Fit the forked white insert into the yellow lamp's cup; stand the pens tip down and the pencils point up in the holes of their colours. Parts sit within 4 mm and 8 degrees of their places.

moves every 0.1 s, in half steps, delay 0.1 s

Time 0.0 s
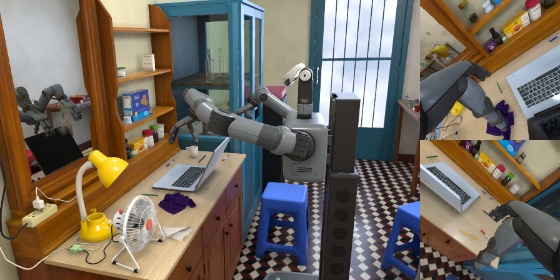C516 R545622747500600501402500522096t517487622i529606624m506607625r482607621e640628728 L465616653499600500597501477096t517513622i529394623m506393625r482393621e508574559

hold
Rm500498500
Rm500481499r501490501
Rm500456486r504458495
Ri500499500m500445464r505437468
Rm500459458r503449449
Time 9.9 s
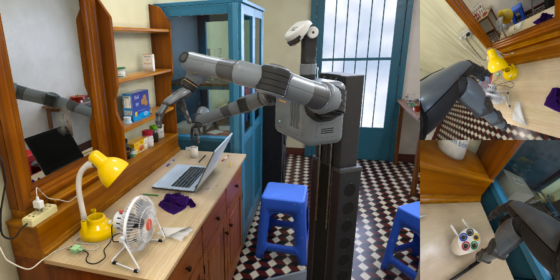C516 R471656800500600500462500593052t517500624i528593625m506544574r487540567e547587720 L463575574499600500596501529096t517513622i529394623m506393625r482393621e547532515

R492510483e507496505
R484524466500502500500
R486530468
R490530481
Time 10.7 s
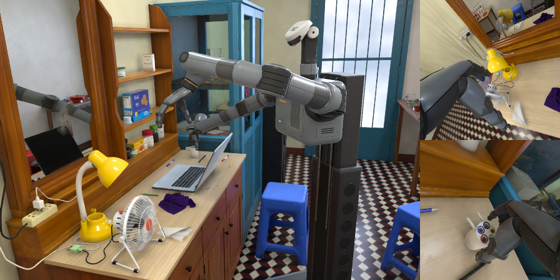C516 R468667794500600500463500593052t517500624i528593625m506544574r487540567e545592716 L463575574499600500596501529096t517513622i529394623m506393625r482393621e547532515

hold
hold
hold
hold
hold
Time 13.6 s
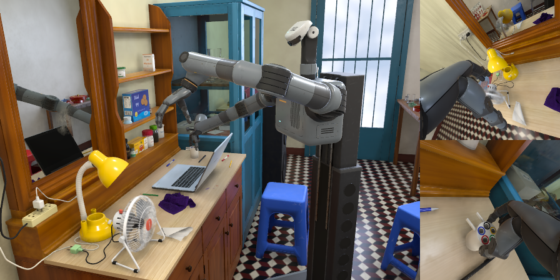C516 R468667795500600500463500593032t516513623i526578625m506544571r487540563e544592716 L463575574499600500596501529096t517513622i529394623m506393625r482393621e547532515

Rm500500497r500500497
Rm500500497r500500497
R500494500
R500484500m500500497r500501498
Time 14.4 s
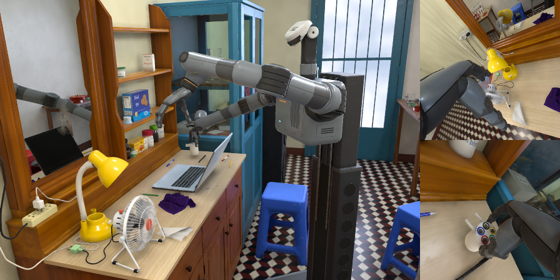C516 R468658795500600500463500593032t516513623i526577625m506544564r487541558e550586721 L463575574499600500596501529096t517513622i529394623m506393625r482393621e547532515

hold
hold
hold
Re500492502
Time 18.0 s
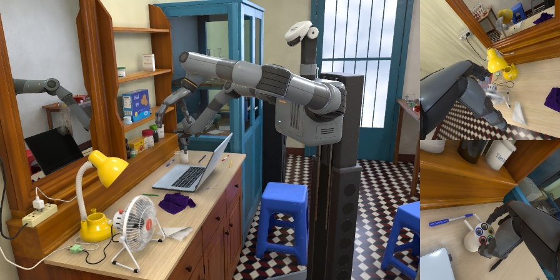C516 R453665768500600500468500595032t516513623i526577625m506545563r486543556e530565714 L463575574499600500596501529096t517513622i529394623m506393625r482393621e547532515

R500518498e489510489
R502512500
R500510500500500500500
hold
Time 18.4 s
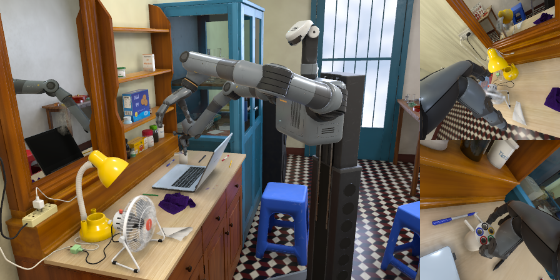C516 R453666768500600501468499595032t515513623i526577625m506545563r486543556e528566713 L463575574499600500596501529096t517513622i529394623m506393625r482393621e547532515

Rt504517498
R502510500t503513499i499488499
Rt501504500i500496500
Rt500499500i500501500
Rt500499500
Rt500498500i500501500
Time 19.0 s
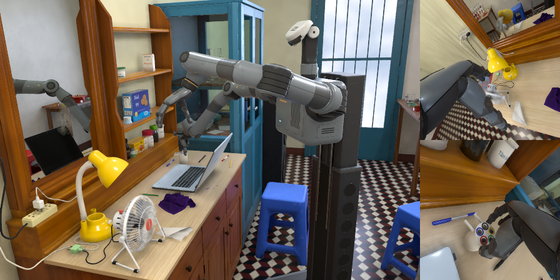C516 R453667767500600500468500595034t515511623i526579625m506545563r486543556e528566713 L463575574499600500596501529096t517513622i529394623m506393625r482393621e547532515

Rt500498500i500502500
Rt500495500i500506500m500499502r500499502
Rt501490500i501511500m500499506r500499505
Ri501511500r500497506
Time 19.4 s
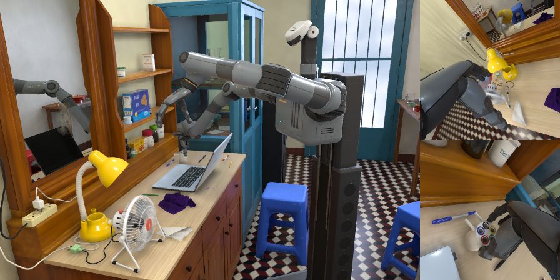C516 R453667768500600500468500595040t515507623i527583625m506544564r487542557e528566713 L463575574499600500596501529096t517513622i529394623m506393625r482393621e547532515

Rt501494500m500500506r500498506
Rm500500506r500499505
Rm500500505r500500504
hold
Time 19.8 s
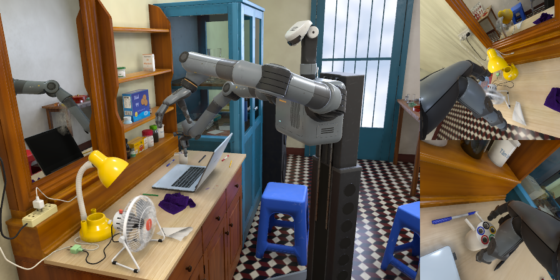C516 R453667768500600500468500595052t516500623i528592625m506544571r487540564e528566713 L463575574499600500596501529096t517513622i529394623m506393625r482393621e547532515

hold
Rm500500501
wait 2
Rt500505500i499494500
hold
Rt500505500i499494500
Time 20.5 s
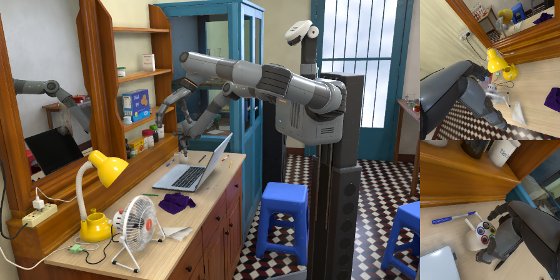C516 R453667768500600500468500595048t516502624i527589625m506544575r487540566e528566713 L463575574499600500596501529096t517513622i529394623m506393625r482393621e547532515

Rt500505500i499494500
Rt500505500i499495500
Rt500504500i499495500
Rt500504500i499495500
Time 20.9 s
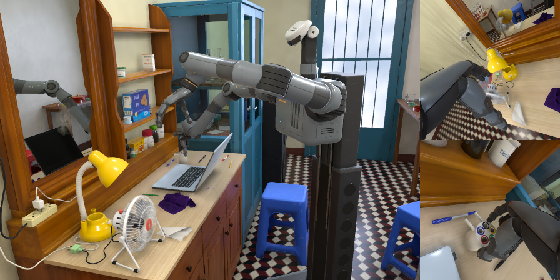C516 R453667768500600500468500595039t516508623i527582625m506544575r487540566e528566713 L463575574499600500596501529096t517513622i529394623m506393625r482393621e547532515

Ri499495500
Rt500503500i499495500
Rt500499500i500499500
Rt501505500i500494499m500500499r500500499
Rt501512499i499489498m500500497r500500497
Rt501517499i499485498
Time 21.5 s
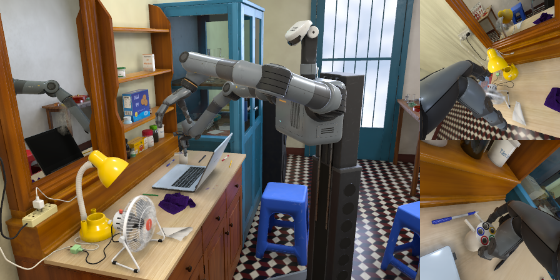C516 R453667768500600500468500595035t516509624i526577625m506544575r487540566e528566713 L463575574499600500596501529096t517513622i529394623m506393625r482393621e547532515

Ri499486498m500500497r500500497
Rt502517498i499484497m500500497r500500497
Rm500500497r500500497
Rm500500497r500500497
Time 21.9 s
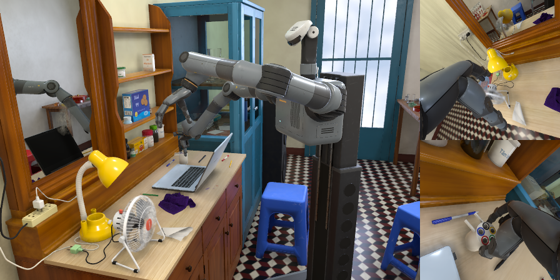C516 R453667768500600500468500595032t515512623i526577625m506544570r487540562e528566713 L463575574499600500596501529096t517513622i529394623m506393625r482393621e547532515

Ri499483497m500500497r500500497
hold
R500488500m500500497r500501498
R500470500
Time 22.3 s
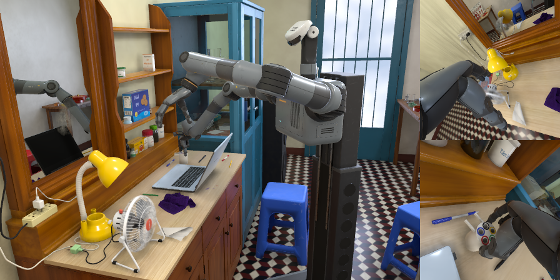C516 R453667768500600500468500595032t515512623i526576625m506544567r487540559e528566713 L463575574499600500596501529096t517513622i529394623m506393625r482393621e547532515

R499450492500502500500
R495438477500506500500t504517499m500501498r500501499
R492446453500512500500
R490472424500520500500
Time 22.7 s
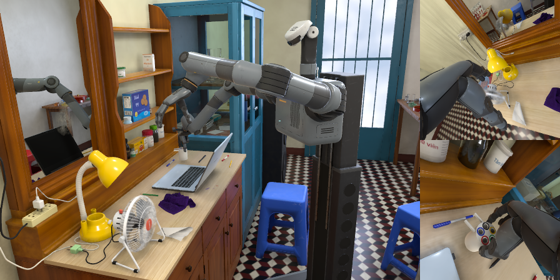C516 R452658766500600500470500595032t515512623i526576625m506544565r487541557e531559715 L463575574499600500596501529096t517513622i529394623m506393625r482393621e547532515

R486492405500524500500
R483498399500526500500
R483498399500526500500e469502476
R487498399500526498500e465504471
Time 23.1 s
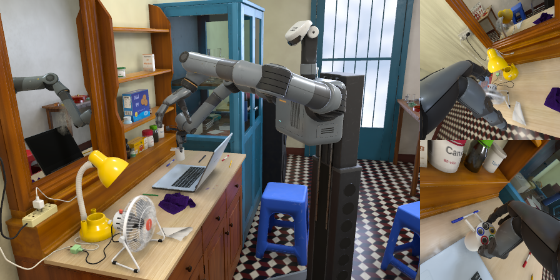C516 R450654747499600501487499599033t516512624i526576625m506545563r487542557e529556714 L463575574499600500596501529096t517513622i529394623m506393625r482393621e547532515

R490498422500520498500e471504474
R495498463
hold
R501500504498500500500 L501498504
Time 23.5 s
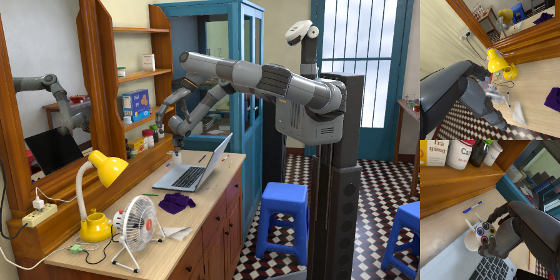C516 R447654730500600501501499600033t516512624i526576625m506545563r487542557e524557709 L463575574499600500596501529096t517513622i529394623m506393625r482393621e547532515

hold
L500500500
R500500498 B500500503
L501500496 B500500513
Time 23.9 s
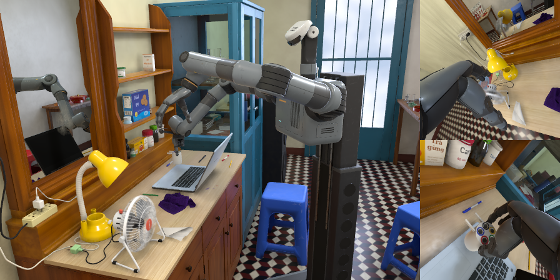C516 R447654731500600500501500600033t516512624i526576625m506545563r487542557e524557709 L463575575499600500596501529096t517513622i529394623m506393625r482393621e547532515

B500500528
R499498496 L503500496 B500500544
R497496491 L501500492 B500500555
B500500564
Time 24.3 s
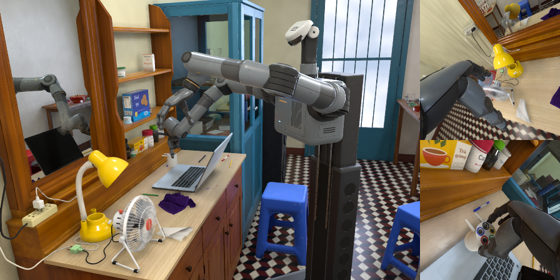C516 R439654719500600500494500600033t516512624i526576625m506545563r487542557e517557703 L466575564499600499593501536096t517513622i529394623m506393625r482393621e554532510

L501500494 B500500570
B500500573
B500500573
B500500570
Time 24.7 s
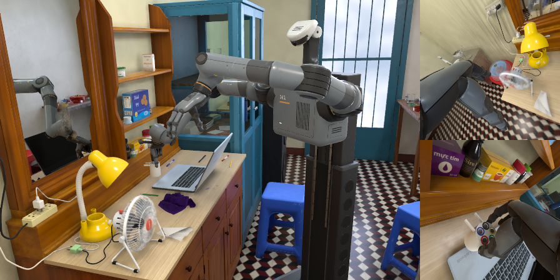C516 R420654681500600500473500596032t516512624i526576625m506545563r487542557e500557681 L478575534499600500584501554096t517513622i529394623m506393625r482393621e576532501

R501498498 L502500501 B500500564
B500500555
R501500503 B500500544
L499498504 B500500531
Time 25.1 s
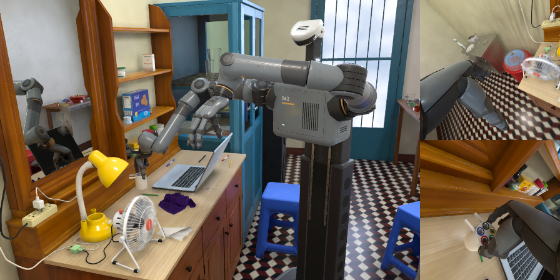C516 R410654641500600500455500589032t516512624i526576625m506545563r487542557e488557658 L496575510499600500572501570096t517513622i529394623m506393625r482393621e599532496

B500500517
R499500507 L498498506
Rt502517498r500501500 L496500505
hold
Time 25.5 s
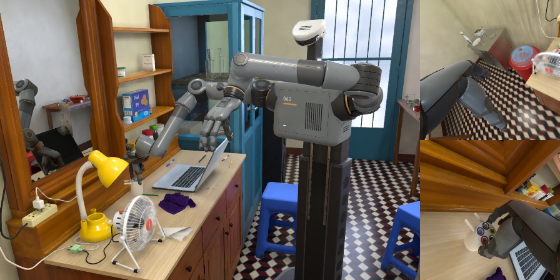C516 R409654629500600501449500586032t516512624i526576625m506545563r487542557e485557650 L503575503499600500567501574096t517513622i529394623m506393625r482393621e606532496

hold
hold
hold
hold
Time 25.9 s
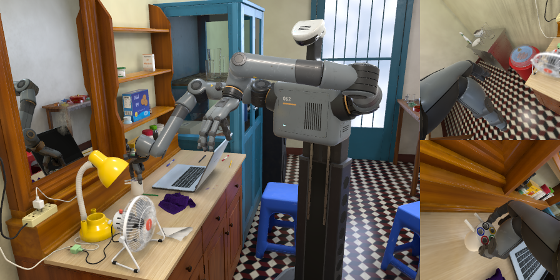C516 R409654630500600500450500586032t516512624i526576625m506545563r486543557e485557651 L502575504499600500567501574096t517513622i529394623m506393625r482393621e605532496

hold
R479526488500516500500
R459552475500532500500
R463554473500528500500
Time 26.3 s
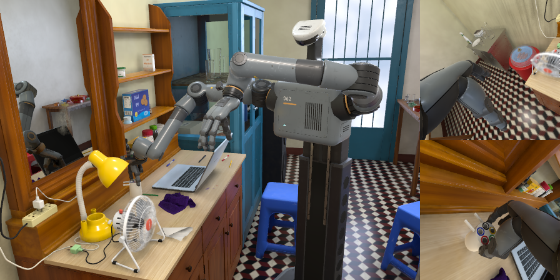C516 R405658629500600500457500590032t516512624i526576625m506545563r486543557e484560647 L502574504499600499567501574096t517513622i529394623m506393625r482393621e605532496

R478540483502516501500
R492528494500508503500
R500522500
R502512501
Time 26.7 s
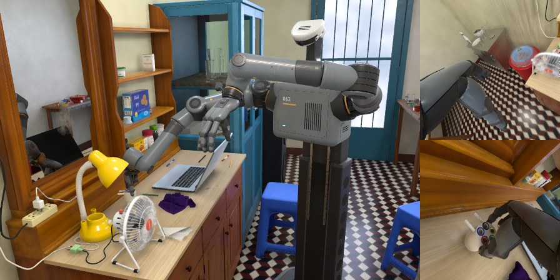C516 R401667625500600500467500595032t516512624i526576625m506545563r486543557e484575631 L502575503499600500567501574096t517513622i529394623m506393625r482393621e605532496

R500506500
hold
hold
R501504498
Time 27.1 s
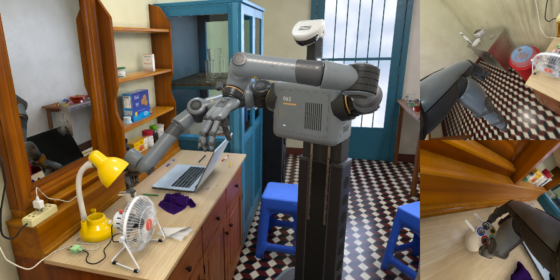C516 R401667625500600500467500595032t515512624i526576625m506545563r486543557e484576631 L502575503499600500567501574096t517513622i529394623m506393625r482393621e605532496

R500506500
hold
hold
hold
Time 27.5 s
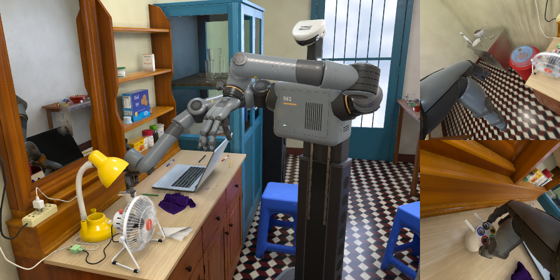C516 R401668625499600500467500595032t515512624i526576625m506545563r486543557e484576631 L502575504499600500567501574096t517513622i529394623m506393625r482393621e605532496

Rt502508500i499492499
Rt501500500i500499500
Rt500499500i500501500
Rt500499500i500501500
Rt500498500i500502500
Rt500497500i500502500
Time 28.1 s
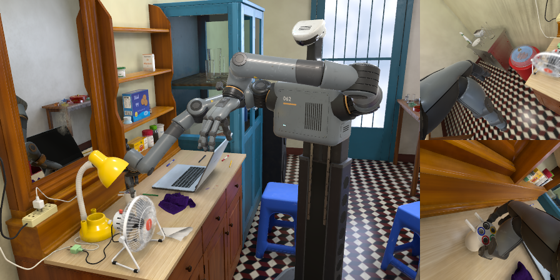C516 R401668625500600500467500595035t515510624i526579625m506545563r486543557e484576631 L502575504499600500567501574096t517513622i529394623m506393625r482393621e605532496

Rt501492500i501510500m500499504r500499504
Rt501489500i501514500m500500506r500498506
Rt501493500i501511500m500500506r500498507
Rm500500506r500499505
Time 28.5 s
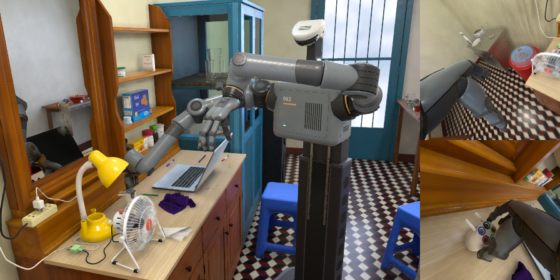C516 R401668625500600500467500595047t516502624i527588625m506544567r487541560e484576631 L502575503499600500567501574096t517513622i529394623m506393625r482393621e605532496

Rm500499505r500500504
Rm500499504
hold
hold
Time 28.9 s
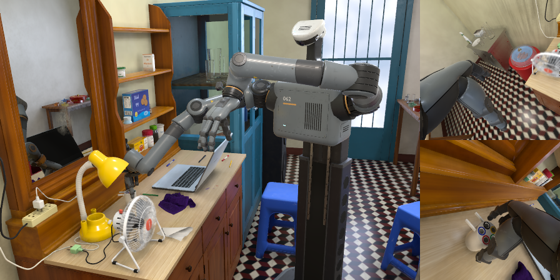C516 R401668625500600500467500595052t516499624i528593625m506544574r487541566e484576631 L502575503499600500567501574096t517513622i529394623m506393625r482393621e605532496

R501472498
R504444498
R514430496500496500500
R530428488500490500500e496426553
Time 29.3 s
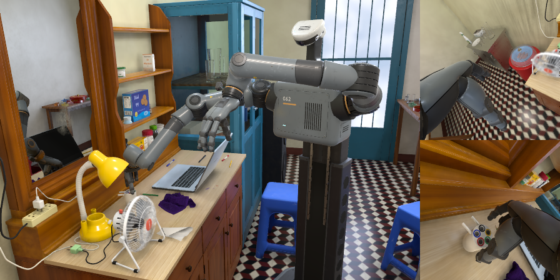C516 R402661625499600500467500594052t516499624i528593625m506543574r487541566e483571634 L502575503499600500567501574096t517513622i529394623m506393625r482393621e605532496

R543424481500486500500e505420558 Le500500500
R555422475500482497500
R559420473500480497500
R559420473498480499500
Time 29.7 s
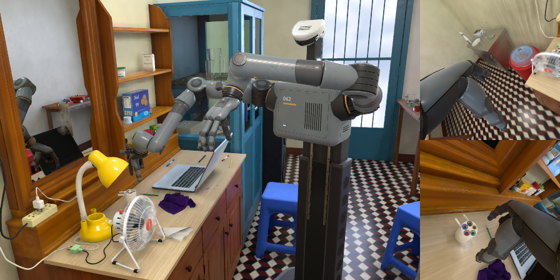C516 R412644620500600500456500590052t516499624i528593625m506543574r487541566e484555647 L502575503499600500567501574096t517513622i529394623m506393625r482393621e605532496

R559420473500482500500
R558420472501482498500
R559420470500480497500
R558422472500480497500
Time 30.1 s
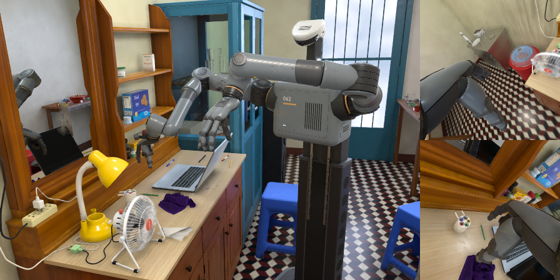C516 R425626614499600500443500582052t516499624i528593625m506543574r487541566e490545659 L502575504499600500567501574096t517513622i529394623m506393625r482393621e605532496

R558422472501480498500
R558420472501482498500
R558420472501482498500
R558422472500480497500
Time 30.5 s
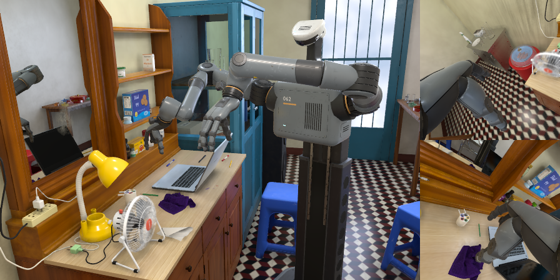C516 R439607608499600500431499572052t516499624i528593625m506543574r487541566e497538669 L502575504499600500567501574096t517513622i529394623m506393625r482393621e605532496

R559420470500480497500
R561420471501480498500
R558420472501480498500
R554426474501482498500
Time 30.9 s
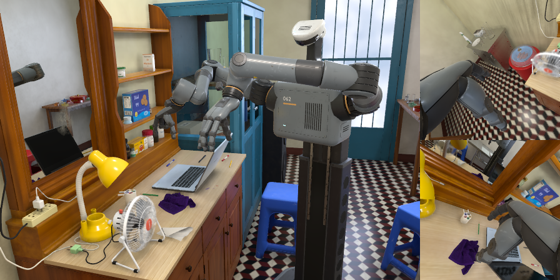C516 R451592602499600500421499562052t516499624i528593625m506543574r487541566e500536672 L502575504499600500567501574096t517513622i529394623m506393625r482393621e605532496

R532454485
R509486495
R500500497
hold
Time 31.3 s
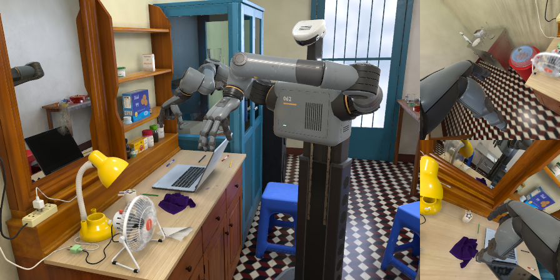C516 R457583599500600500418499557052t516499624i528593625m506543574r487541566e501535673 L502575503499600500567501574096t517513622i529394623m506393625r482393621e605532496

hold
R502500501500498500500
L502500501
R500500500 L499502507504502501500
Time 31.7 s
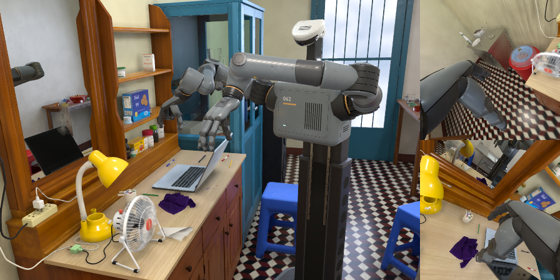C516 R457584600500600500417500556052t516499624i528593625m506543574r487541566e501535673 L502575504499600500567501574096t517513622i529394623m506393625r482393621e605532496

L499506517510506503500
L499508527518510506500e513502493
L500508538523514510500e520500490
L502504550530516514500e526506487
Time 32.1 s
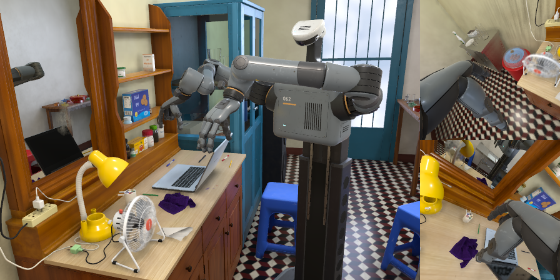C516 R457584599500600500417500556052t516499624i528593625m506543574r487541566e501535673 L502576510495599512573495569096t517513622i529394623m506393625r482393621e608533494

L503500561539518518500e531512484
L504492567547518522500e538514481
L504478569553514524500e539514483
L505462568559510529500e545516482
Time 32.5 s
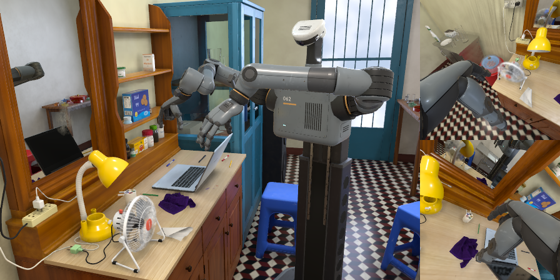C516 R457584599500600500417500556052t516499624i528593625m506543574r487541566e501535673 L502575523486591540581488557096t517513622i529394623m506393625r482393621e613535492

L506446561564504532500e549516483
L507430543567496535500e554518484
L506416518570486537500e558520485
L507410488573476537500e560516489
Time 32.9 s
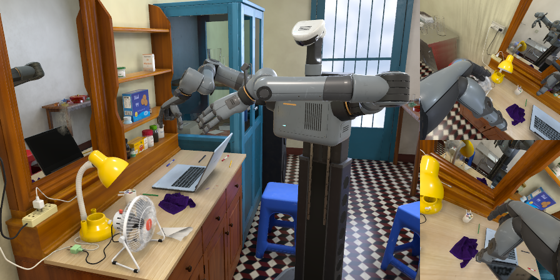C516 R457584599500600500417500556052t516499624i528593625m506543574r487541566e501535673 L502561536467557575585483550096t517513622i529394623m506393625r482393621e623538488

L506414454572466534500e563518491
L508426419570456530500e561522494
L511444389568446523500e561518497
L520472365564438515500e560514501
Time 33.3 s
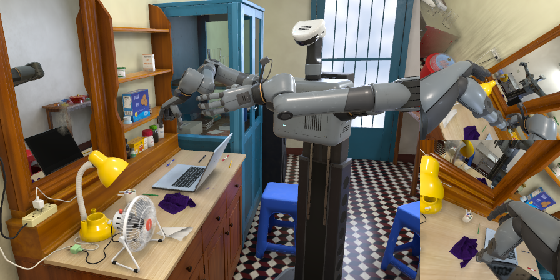C516 R457584599500600500417500556052t516499624i528593625m506543574r487541566e501535673 L503540520433498574571471564096t517513622i529394623m506393625r482393621e640542486

L531502351559434509500e558512505
L543534345554432499500e556512506
L556560351550432491500e552510508
L572584363545432485500e550506511
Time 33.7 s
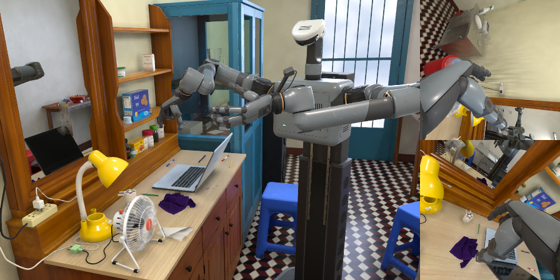C516 R457584599500600500417500556052t516499624i528593625m506543574r487541566e501535673 L512545486407476526536443574096t517513622i529394623m506393625r482393621e652544488

L583596382540436478500e546502513
L588602404535442474500e539500513
L589600425531450474500e534502512
L586592446527456473500
